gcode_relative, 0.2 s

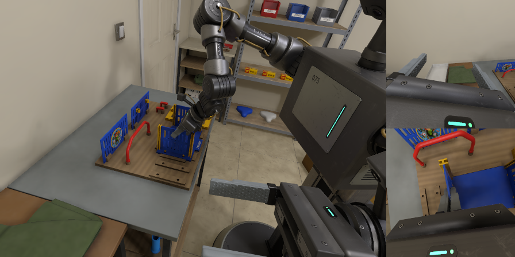R 525 -178 129, 54 -18 -82, -32 -95 0, 3. L 509 377 448, 97 -24 -7, -25 -90 -36, 110. Base. Camera 569 507 653, -13 -80 -58, -99 9 11

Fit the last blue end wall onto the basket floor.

T1 G91 G1 X0.0 Y0.1 Z-1.7 A0.0 B0.0 C0.0 S0.2
